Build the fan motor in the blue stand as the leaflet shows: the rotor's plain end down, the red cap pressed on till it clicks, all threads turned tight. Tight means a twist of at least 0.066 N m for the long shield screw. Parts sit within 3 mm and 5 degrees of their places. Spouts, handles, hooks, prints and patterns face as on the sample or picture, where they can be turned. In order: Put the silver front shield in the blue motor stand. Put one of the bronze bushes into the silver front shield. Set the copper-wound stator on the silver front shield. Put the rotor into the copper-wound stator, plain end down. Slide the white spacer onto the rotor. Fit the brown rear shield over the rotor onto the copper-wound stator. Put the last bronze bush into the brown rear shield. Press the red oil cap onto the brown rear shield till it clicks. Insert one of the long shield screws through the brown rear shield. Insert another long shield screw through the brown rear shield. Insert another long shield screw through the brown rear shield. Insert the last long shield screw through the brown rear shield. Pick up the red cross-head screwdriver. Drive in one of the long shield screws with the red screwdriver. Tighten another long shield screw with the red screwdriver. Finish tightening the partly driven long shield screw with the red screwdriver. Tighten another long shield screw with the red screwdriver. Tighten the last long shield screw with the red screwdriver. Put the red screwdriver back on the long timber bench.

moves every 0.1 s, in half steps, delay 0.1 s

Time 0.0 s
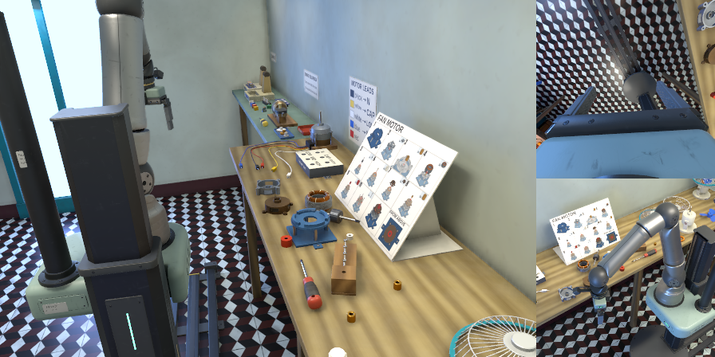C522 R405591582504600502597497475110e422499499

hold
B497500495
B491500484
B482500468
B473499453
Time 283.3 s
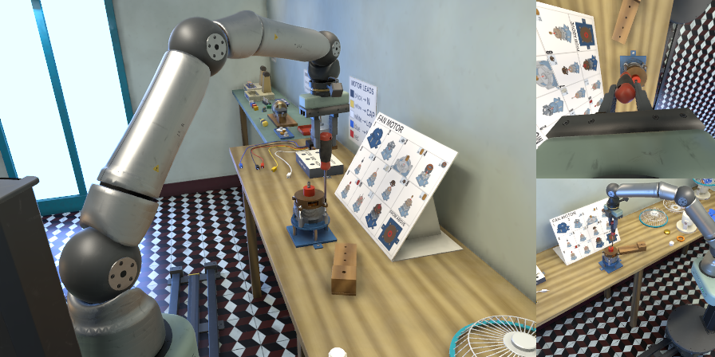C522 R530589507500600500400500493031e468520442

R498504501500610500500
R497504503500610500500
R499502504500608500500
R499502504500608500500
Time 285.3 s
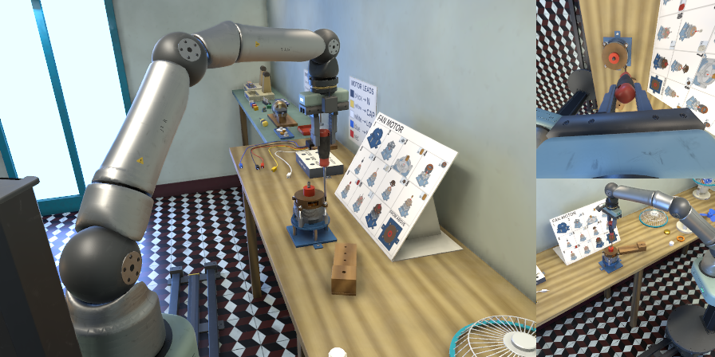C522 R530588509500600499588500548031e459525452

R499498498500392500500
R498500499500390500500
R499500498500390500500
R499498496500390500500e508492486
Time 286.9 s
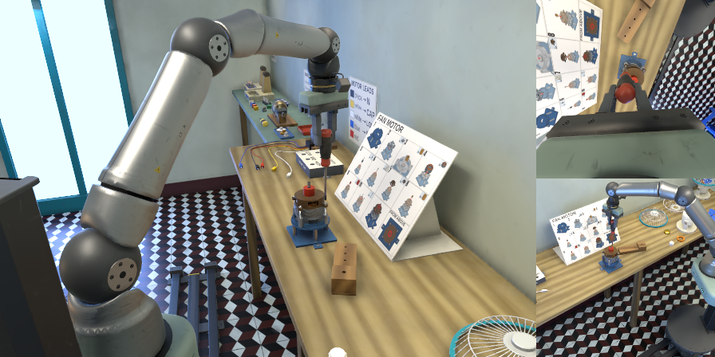C522 R531587507500600500423500436031e472520439

R499500502502390501500
R499500502500398500500
R499500502500438500500
R500498500500478500500
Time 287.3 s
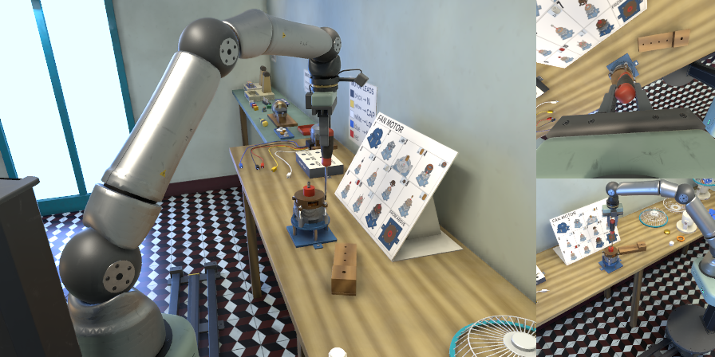C522 R531587508500600500489500401031e475520436

hold
hold
R501504498
R501508496
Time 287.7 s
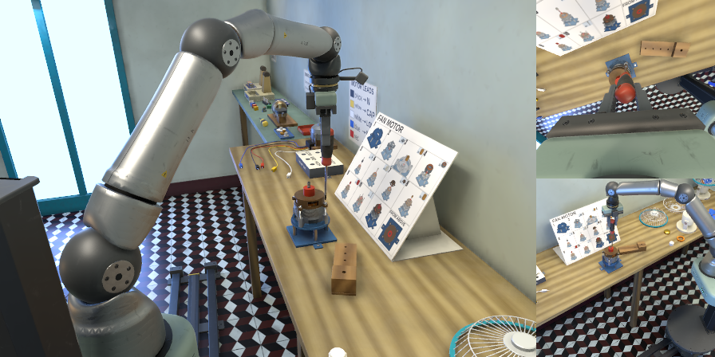C522 R531587507500600500493500400031e475520436

R501506498
hold
hold
hold
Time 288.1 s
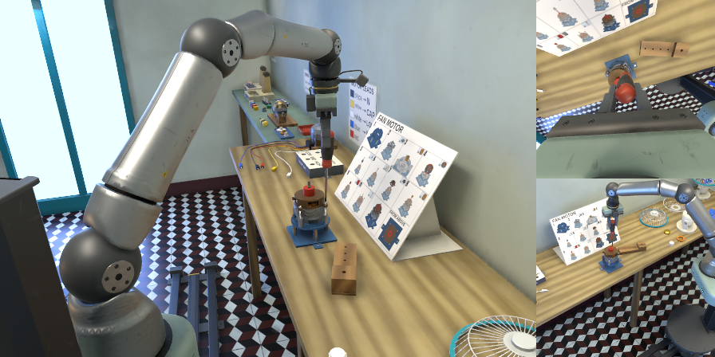C522 R531588507500600500493500400031e475520436

R500506500500502500500
R500510500500510500500
R500508500500548500500
R501502498500588500500
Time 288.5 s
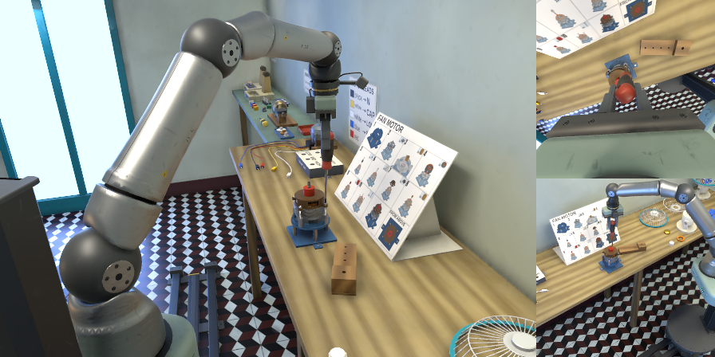C522 R531589507500600500477500403031e475520437

R499502498498606499500
R498502499498610499500
R498502499498610499500
R498502499500610500500e477498517
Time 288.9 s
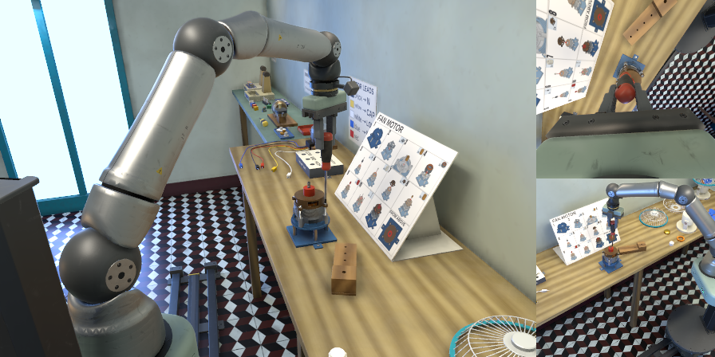C522 R530589507500600500413500451031e471520439

R498502499500610500500
R498502499498610499500
R498502501498608499500
R498502501500610500500
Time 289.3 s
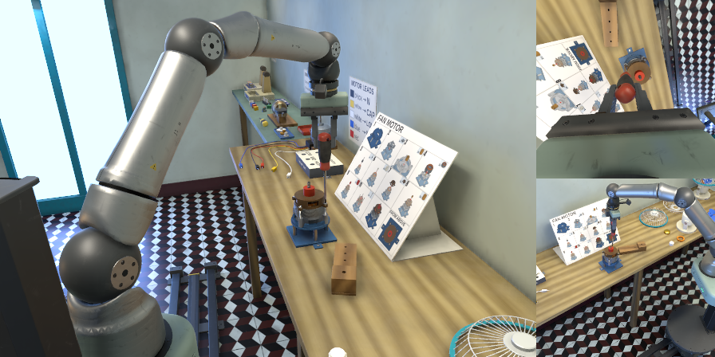C522 R530589507500600500405500531031e467520443

R499502502500610500500
R499502502500610500500
R499502502498608499500
R499502502498610499500
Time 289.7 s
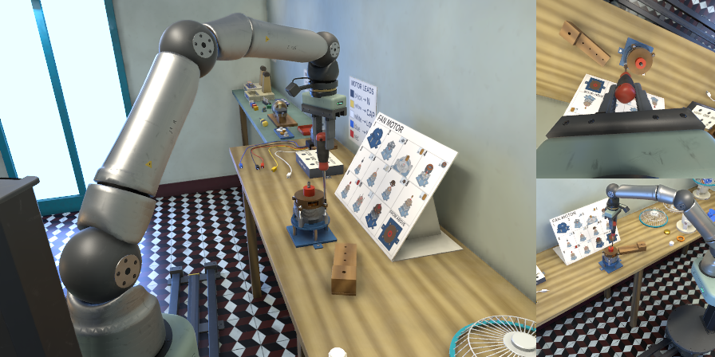C522 R530589507500600500459500591031e464521446

R501502502500610500500
R501502502500610500500
R501502502498610499500
R501502502499610498500
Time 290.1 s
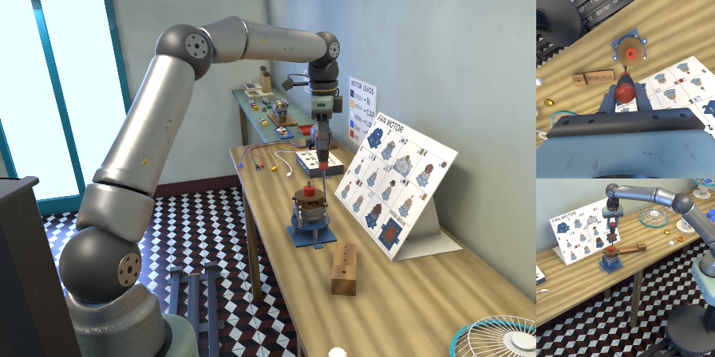C522 R530589508499600500541500591031e461523450

R501502502499610498500
R504502501500610500500e484516523
R504502501500608500500
R502502501499598498500
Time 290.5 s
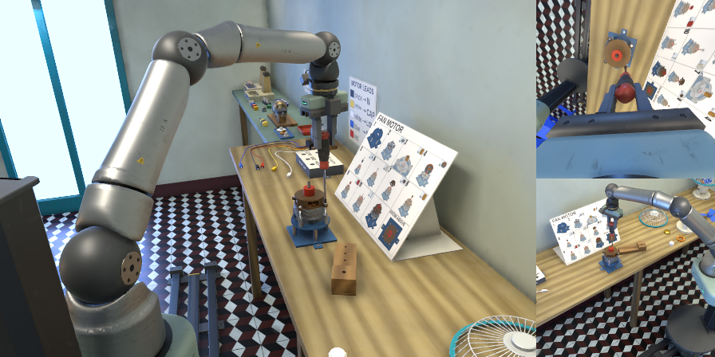C522 R530589508499600500595501531031e458526454

R500496500499546498500
R500492500500488500500
R500490500500436500500
R498494499500404500500
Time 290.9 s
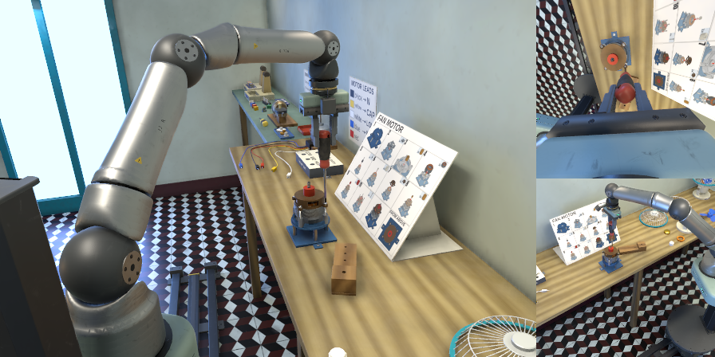C522 R530588508500600500595500532031e458526454

R499498498500392500500
R499498498502392501500
R499498498502392501500
R499498498500390500500
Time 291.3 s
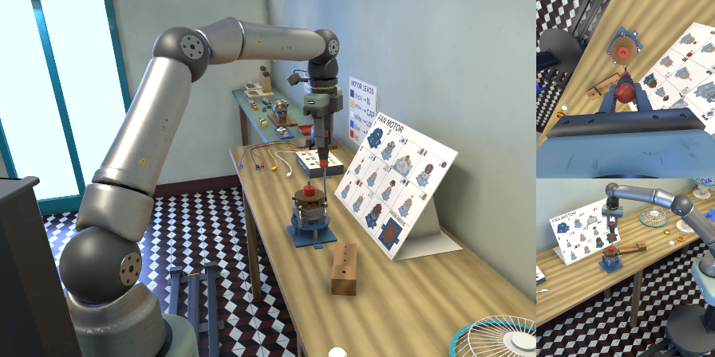C522 R530588508500600500541500591031e461523450

R501498498500390500500
R501498498500392500500
R501498498500392500500
R501498498500390500500
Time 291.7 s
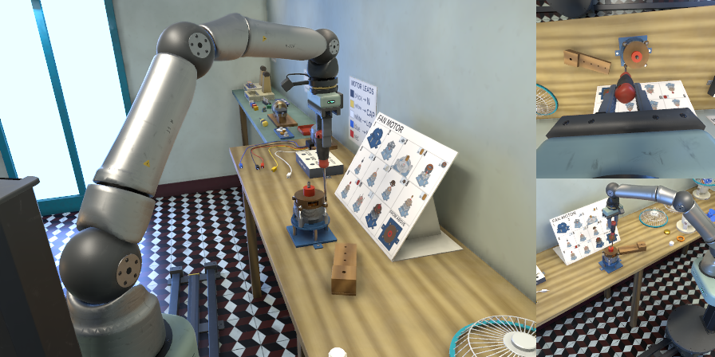C522 R530588507500600500460500592031e464521446

R501498498500390500500
R501498498500390500500
R501498498500390500500
R502498499500392500500
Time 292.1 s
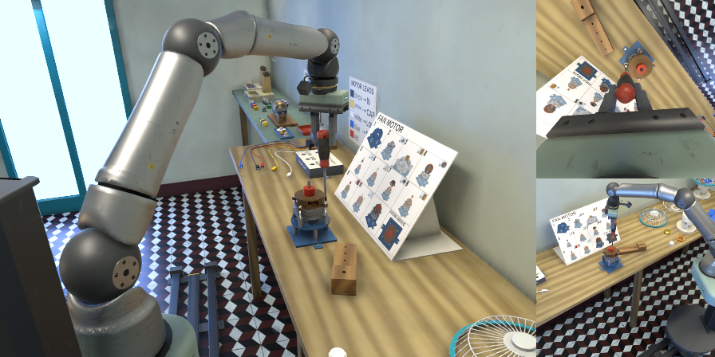C522 R530587507500600500405500531031e467520442

R502498499500392500500
R502498501500390500500
R502498501500390500500e510500492
R502500501500390500500
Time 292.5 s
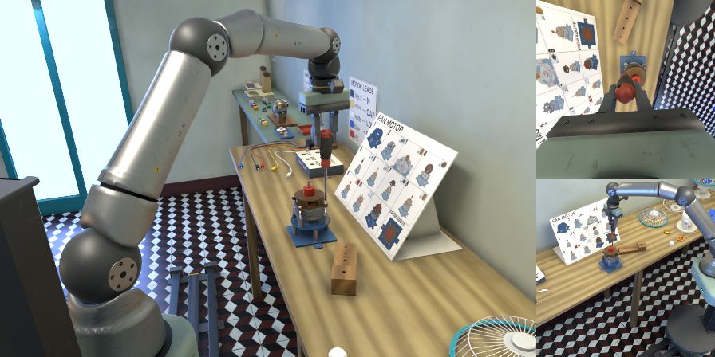C522 R531587507500600500413500451031e471520440

R502500501500390500500
R502498501502392501500
R501498502502390501500
R499498502500398500500
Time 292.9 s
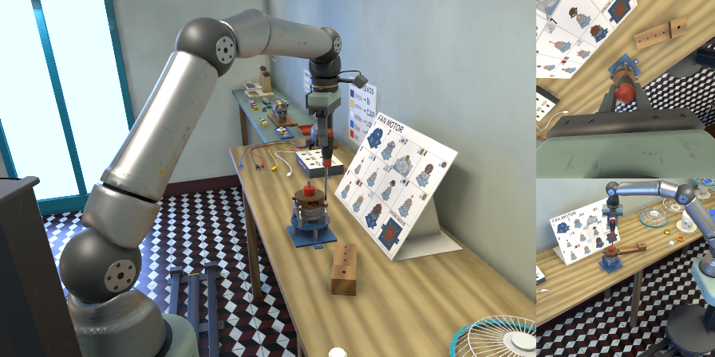C522 R531587507500600500478500402031e474520437

R499500502500438500500
R500500500500478500500
hold
hold
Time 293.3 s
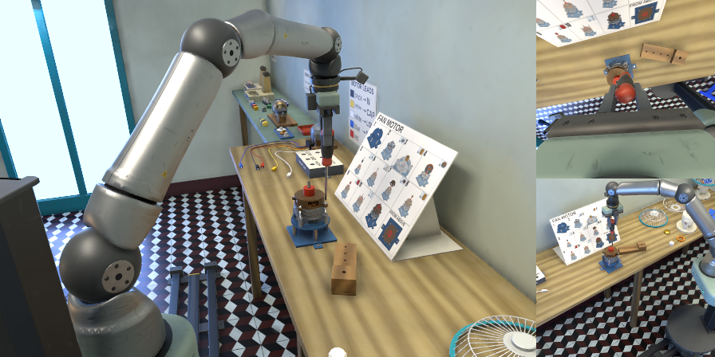C522 R531587507500600500506500400031e475520436

R500512500500502500500
R499520502500510500500
R500516500500544500500
R499506498500578500500
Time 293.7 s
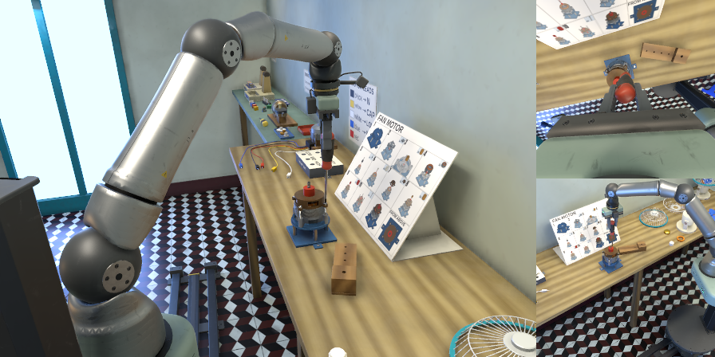C522 R531589507500600500491500400031e475520437

R498504499500594500500
R498504499498596499500
R498504499500596500500
R500504500500598500500
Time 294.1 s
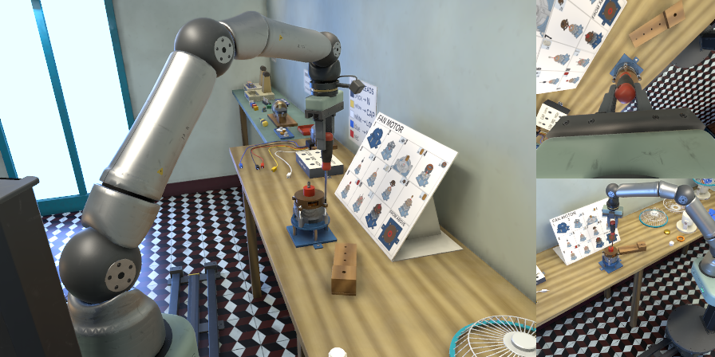C522 R530589507500600500428500430031e472520439

R499504502500598500500
R498504501500598500500
R498504501501598498500
R498504501500596500500
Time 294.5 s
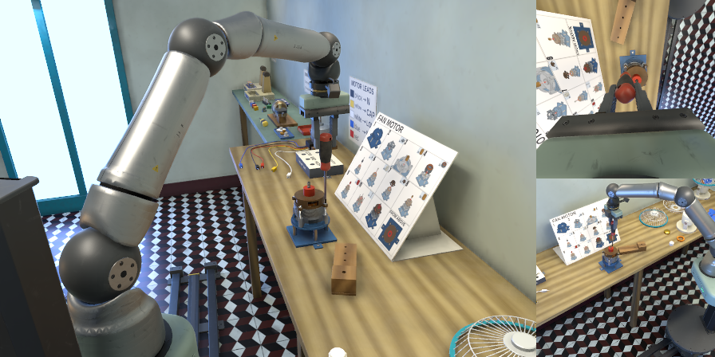C522 R530589507500600500400500497031e469520441

R499506502500596500500
R499506502500598500500
R499506504501598498500
R499506504501598498500
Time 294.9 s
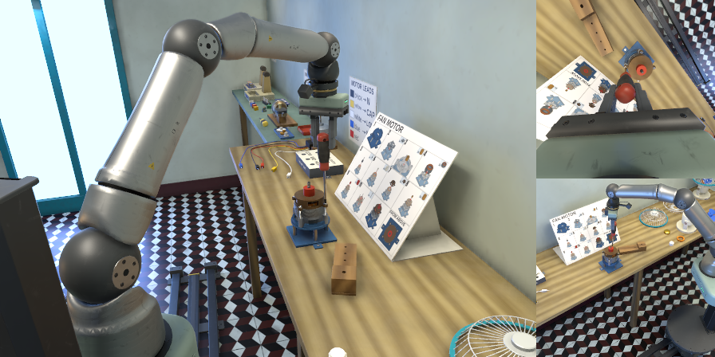C522 R530589507500600500423500564031e466521444

R501506502500598500500
R501506502500594500500e482508520
R501506502501584498500
R499506504499572498500
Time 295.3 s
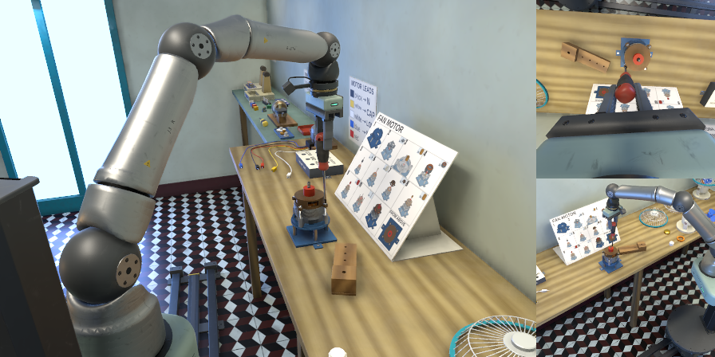C522 R530589507500600500482500598031e462522448

R501506502501566498500
R501506502500560500500
R501506502500538500500
hold
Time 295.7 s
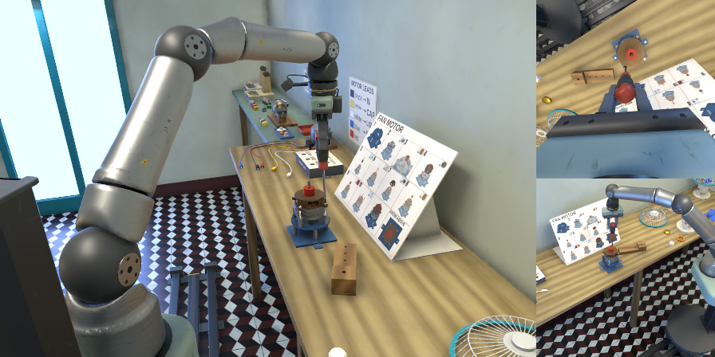C522 R530589508499600500523501597031e461523450

R500506500501502498500
hold
hold
R501506502500542500500
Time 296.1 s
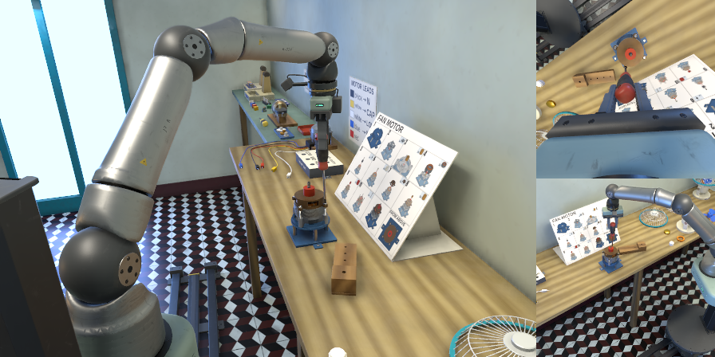C522 R530589508500600500523500597031e461523450

R503506503500582500500
R501506502500596500500
R501506502501598498500
R501506502499598498500
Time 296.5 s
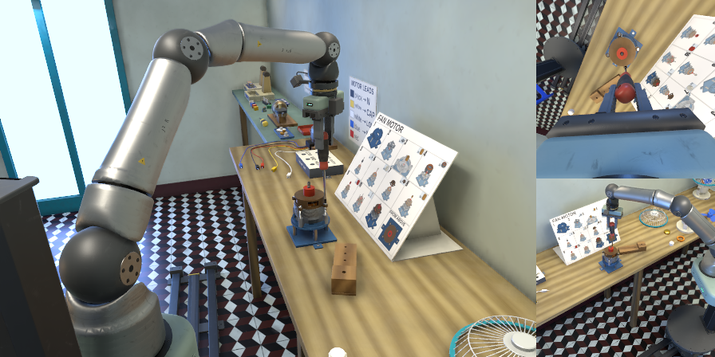C522 R530589508500600500579500561031e459525453

R503506503500598500500
R504506501500598500500
R502506501501592498500
R501506502501558498500
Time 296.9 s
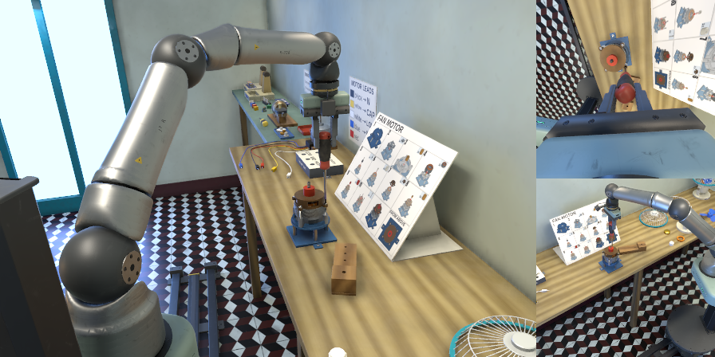C522 R530589508500600500600500494031e457527456

hold
R501506502500504500500
hold
hold
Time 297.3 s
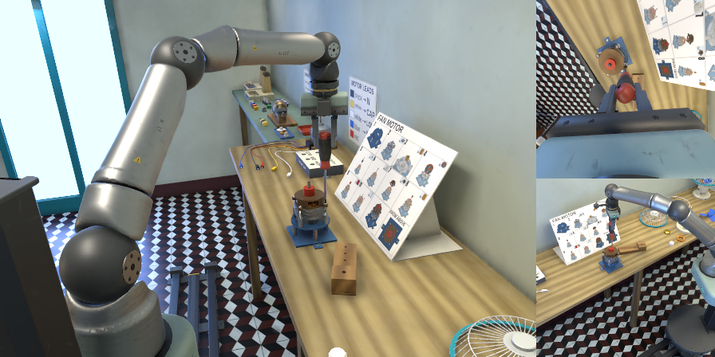C522 R530589508500600500599500485031e457528457

R502506501500530500500
R502506501500560500500
R500506500501570498500
R500506500501566498500e486512515
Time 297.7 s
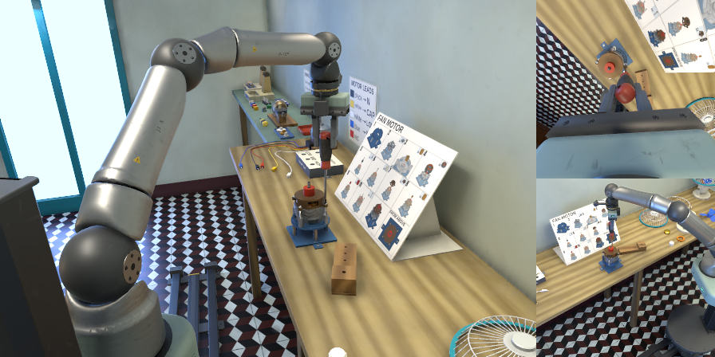C522 R531589508500600500587500451031e456529458

R502506501500542500500
hold
hold
hold
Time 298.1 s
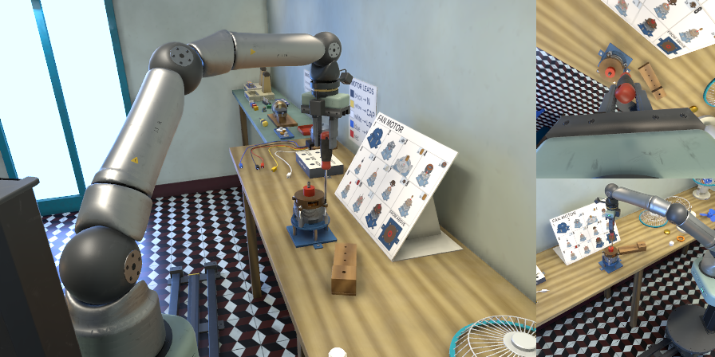C522 R531589508499600500577500436031e455530459

R499498502501484498500
R499492502501464498500
R500490500502436501500
R500494500502412501500
